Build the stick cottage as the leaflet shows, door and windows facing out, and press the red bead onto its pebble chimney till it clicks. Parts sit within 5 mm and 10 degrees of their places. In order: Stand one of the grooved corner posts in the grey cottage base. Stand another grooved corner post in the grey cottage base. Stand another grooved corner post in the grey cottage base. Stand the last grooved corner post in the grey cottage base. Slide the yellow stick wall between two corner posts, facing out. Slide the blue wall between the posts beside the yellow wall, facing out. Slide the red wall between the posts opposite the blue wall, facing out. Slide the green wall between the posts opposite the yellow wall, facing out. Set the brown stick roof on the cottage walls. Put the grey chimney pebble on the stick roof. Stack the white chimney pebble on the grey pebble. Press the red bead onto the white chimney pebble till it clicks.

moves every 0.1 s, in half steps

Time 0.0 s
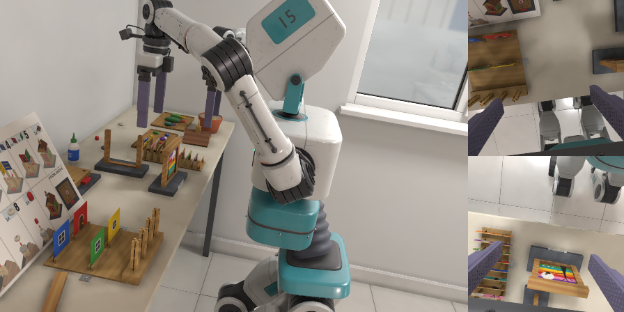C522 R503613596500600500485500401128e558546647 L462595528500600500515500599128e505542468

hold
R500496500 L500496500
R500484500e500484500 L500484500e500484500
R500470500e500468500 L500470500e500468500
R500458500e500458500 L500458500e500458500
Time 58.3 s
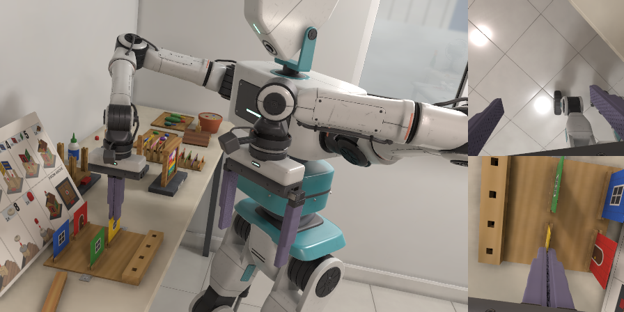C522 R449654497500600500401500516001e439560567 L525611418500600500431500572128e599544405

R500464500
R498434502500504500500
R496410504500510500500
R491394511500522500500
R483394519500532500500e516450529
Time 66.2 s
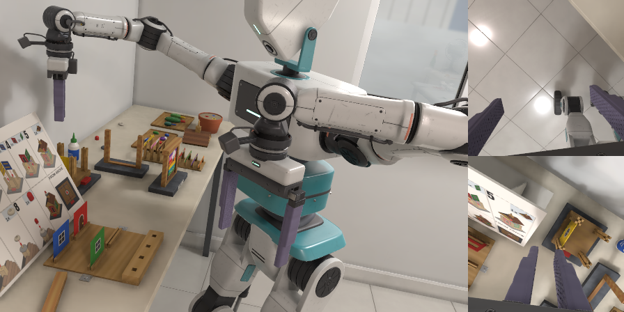C522 R398610545501600500472500596027e447551602 L526611418500600500431500572128e599544405

R537496398500456500500
R542500384500450500503
R544502378500448500500
R542504378498448500500e489486412
R542508380498448500500e493490410
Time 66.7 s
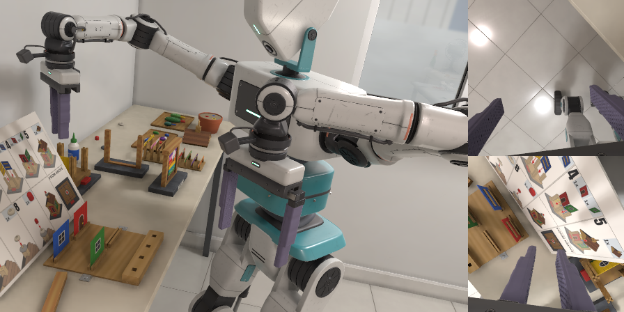C522 R409610513501600501431500572030e443548582 L525611418500600500431500572128e599544405

R542514384498448500500e497496408
R538524392498452500500e500508414
R535534404498456500500e500518418
R530546414498458500500e502524428
R524558425498462500500
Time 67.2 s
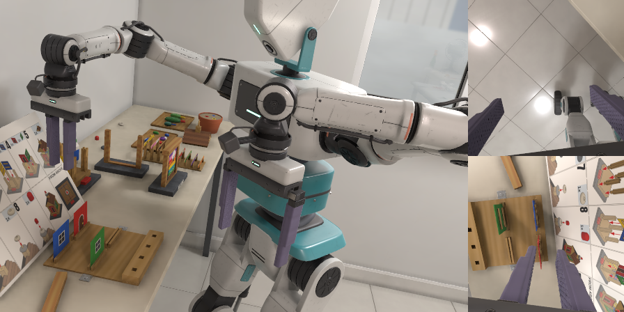C522 R419620486501600501407500536030e443550558 L525611418500600500431500572128e599544405

R521574439498466500500
R517586451498470500500
R512594467498480500500
R505594482500488502500
R502574492500494502500
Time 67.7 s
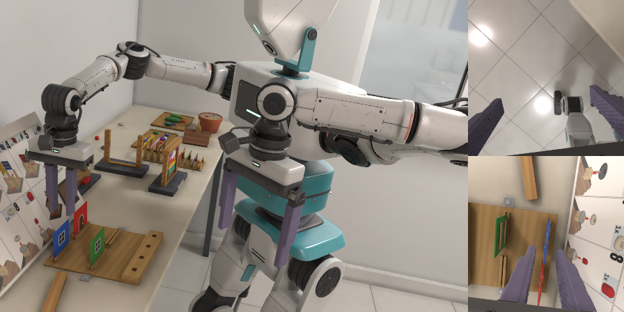C522 R423644476501600501401500516030e444562547 L525611418500600500431500572128e599544405

R502546496498498500500
R500520500
hold
hold
hold
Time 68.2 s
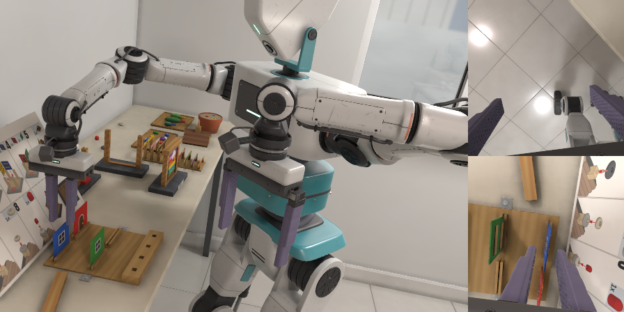C522 R423648476501600500401501516030e443566547 L525611418500600500431500572128e599544405

R500512498500500500492
R500524498
R500530498
R500526500
R502518500
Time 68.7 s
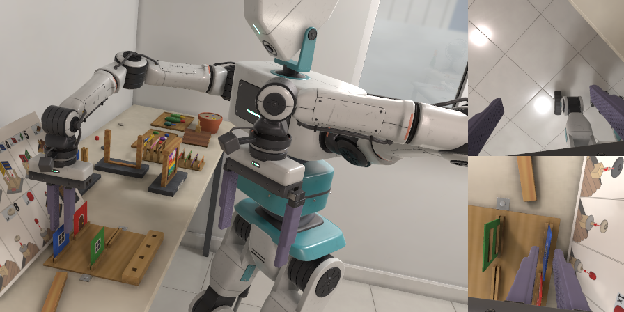C522 R423654476501600500401501516022e443569546 L525611418500600500431500572128e599544405

hold
hold
R498498500500500502478
hold
R500500500500500500500
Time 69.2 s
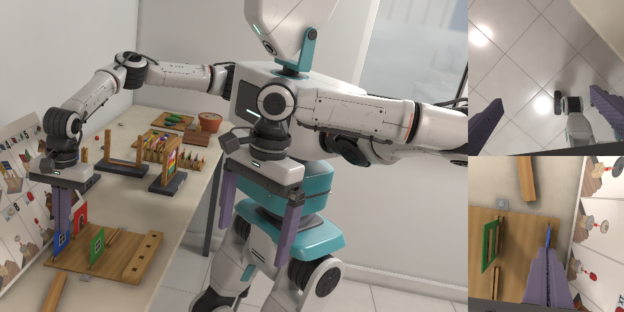C522 R423654476500600500401500516001e443569546 L525611418500600500431500572128e599544405

hold
hold
hold
R500484500
R500462500
R498430502500506500500
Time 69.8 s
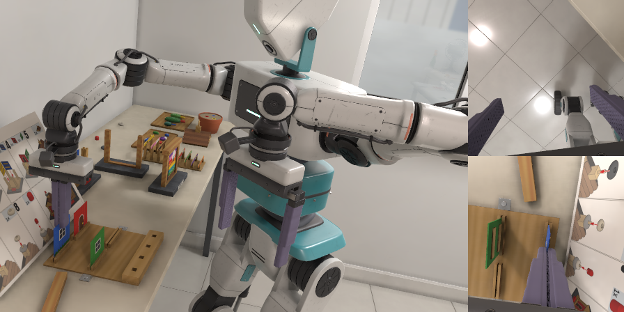C522 R423648476500600500401500516001e443567546 L525611418500600500431500572128e599544405

R498404506500514500500
R496384508500530500500e507438512
R495380514500544500500e511432511
R491382522502560498500
R488388531502570498500
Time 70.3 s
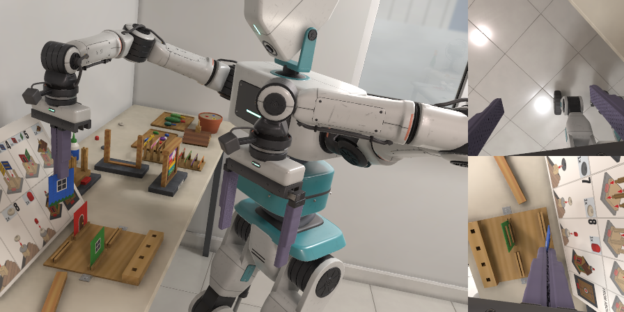C522 R421617480500600500416500554001e445551550 L526611418500600500431500572128e599544405

R484396539500574500500
R480406547500574500500
R479416555502572500500
R475426561502570500500
R471438568500568500500
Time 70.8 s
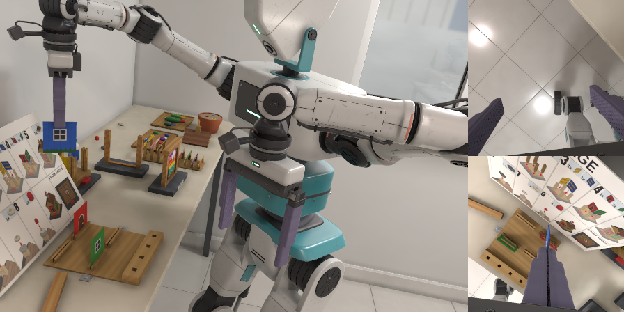C522 R415593494500600500469500595001e447540559 L525611418500600500431500572128e599544405

R470448576500566500500
R468460584502568500500
R464468588502570500500
R463478592502570500500
R461486596500572500500e505492560
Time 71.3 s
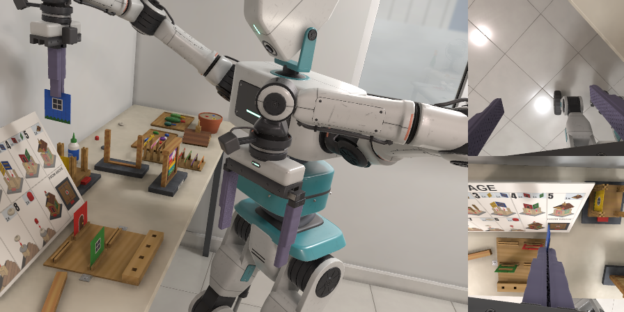C522 R405584518500600500533500594001e448536575 L525611418500600500431500572128e599544405

R459496600500574500500
R459502602502576500500
R459508602502576500500
R459512602502576500500
R459520602502576500500
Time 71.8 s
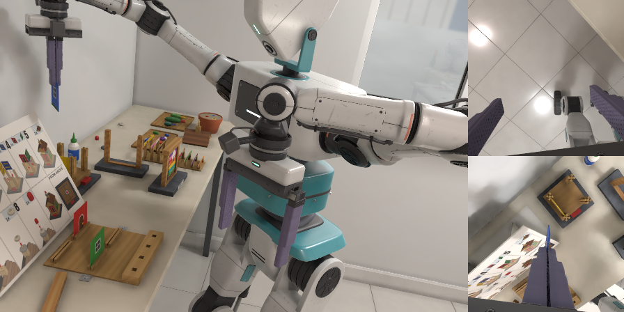C522 R394586546501600500588499548001e449538591 L525611418500600500431500572128e599544405

R461528598502574500500
R464538588502566500500
R468548578500558502500
R473558565500546502500
R479566555502534500500
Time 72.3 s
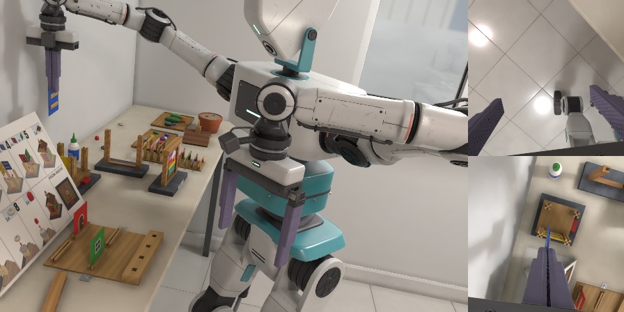C522 R385598568500600500600500495001e450545603 L525611418500600500431500572128e599544405

R484576539502524500500
R489584525500516500500e495544526
R495590512500508500500e495550524
R498590506
R500570500
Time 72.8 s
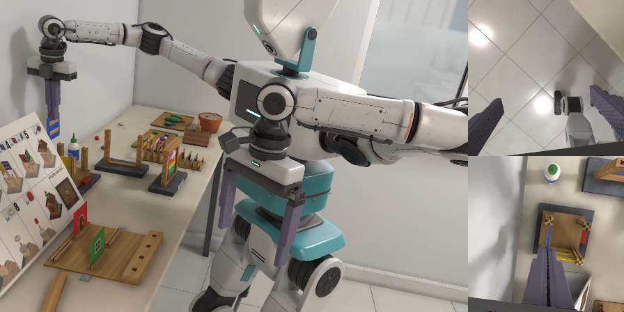C522 R383622573501600501599499485001e449556609 L525611418500600500431500573128e599544405

R502544498
R502522500
hold
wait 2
R500502498
R500506498498500502500
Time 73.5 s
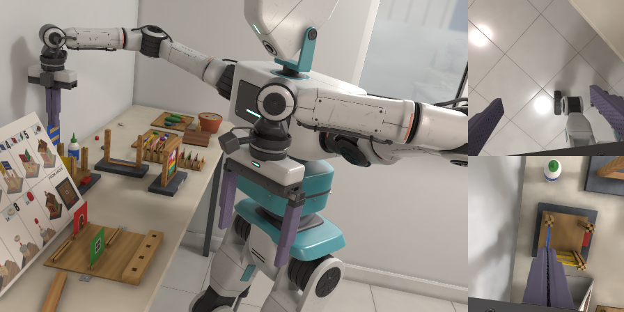C522 R384626573501600500599499485001e449558610 L525611418500600500431500572128e599544405

R502508500
R500510500e500510504
R500510500e498514502
R500510502
R500508500
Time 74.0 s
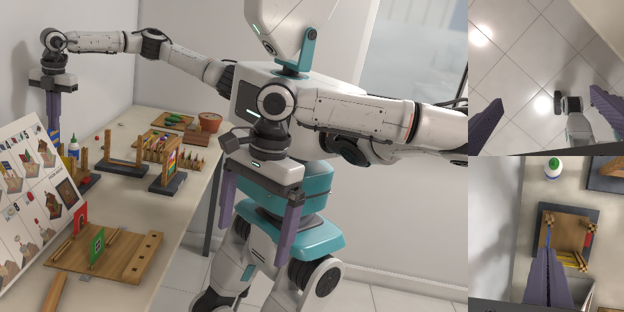C522 R384629573500600500599500485001e449560611 L525611418500600500431500572128e599544405

R500504500
hold
hold
R500512500
R500526500
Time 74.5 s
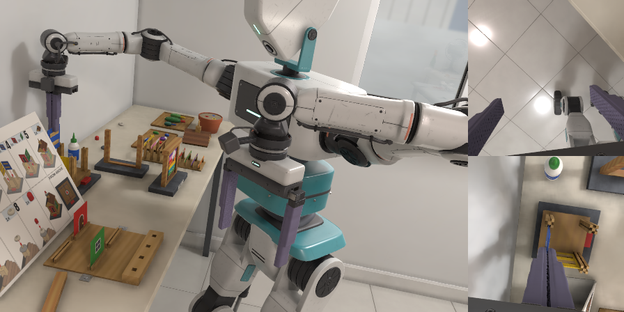C522 R384630573500600500599500485001e449561611 L526611418500600500431500572128e599544405

R500540500
R500546500
R500548500
R500548500
R500540500
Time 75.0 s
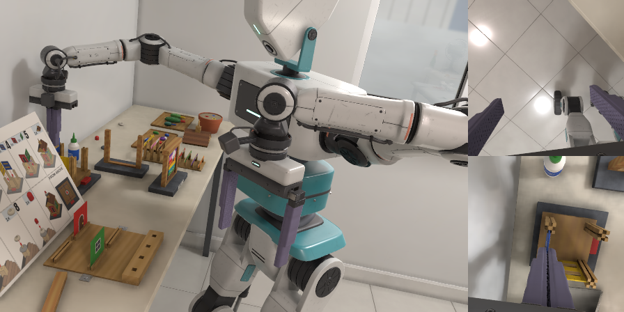C522 R384643573500600500599500485001e448565611 L525611418500600500431500572128e599544405

R500530500
R500520500
R500512500
hold
R500502500
hold
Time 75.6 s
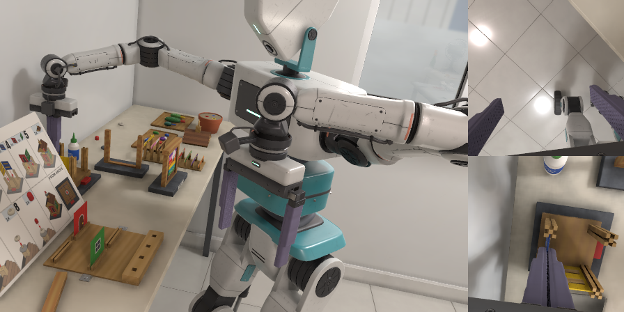C522 R384647573500600500599500485001e448566610 L526611418500600500431500572128e599544405

hold
R500502500500500500515
hold
hold
hold
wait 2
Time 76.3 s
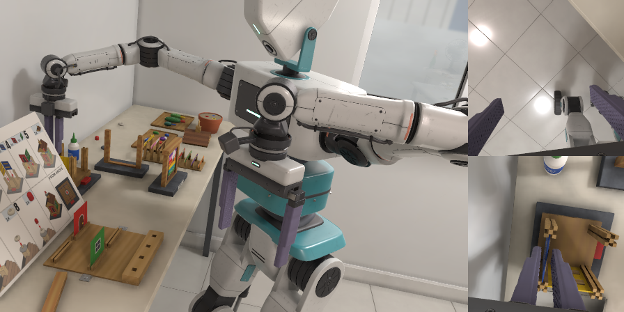C522 R384648573500600500599500485016e448566610 L525611418500600500431500572128e599544405

R500490500
R500474500
R502444496500492500500
R504412492500480500500
R507396486500462500503e504462496
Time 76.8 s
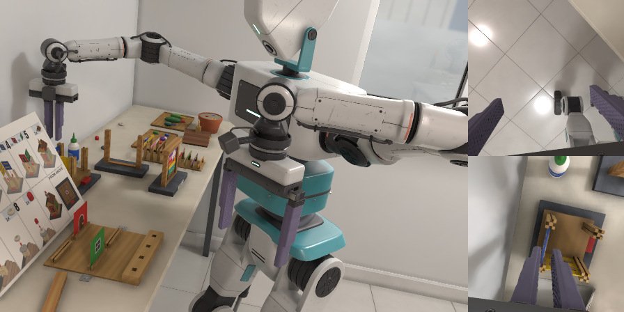C522 R384633572500600499600500496016e448563611 L525611418500600500431500572128e599544405

R515398475500442500500
R520408465502430500505
R526424455502426498500
R531442442500422498503
R539460434500422500500
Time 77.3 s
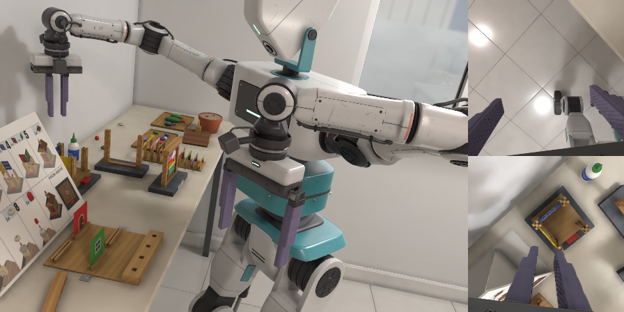C522 R391612559500600500580500560024e448555608 L525611418500600500431500572128e599544405

R542476428500422500500
R544490426500422500500
R544498422500422500505
R546500422500422498500e490486466
R546502422500420498500e490484462
